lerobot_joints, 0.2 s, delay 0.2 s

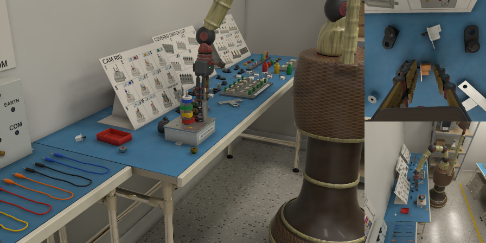R joints -26 28 39 85 17 25 13, 533 283 35, -1 14 -99, -5 -99 -14, 36. Torso joints 281. Base. Camera -128 1924 615, 39 -85 -35, -91 -41 -2
{"j1.pos": -25.8, "j2.pos": 27.7, "j3.pos": 39.3, "j4.pos": 85.3, "j5.pos": 17.2, "j6.pos": 25.4, "j7.pos": 13.0, "grip.pos": 28, "t1.pos": 281.0, "forward.pos": 0.0, "left.pos": 0.0, "turn_left.pos": 0.0}

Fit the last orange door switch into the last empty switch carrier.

{"j1.pos": -25.8, "j2.pos": 27.8, "j3.pos": 39.6, "j4.pos": 85.2, "j5.pos": 17.5, "j6.pos": 24.8, "j7.pos": 12.6, "grip.pos": 28, "t1.pos": 281.2, "forward.pos": 0.0, "left.pos": -0.1, "turn_left.pos": 0.0}
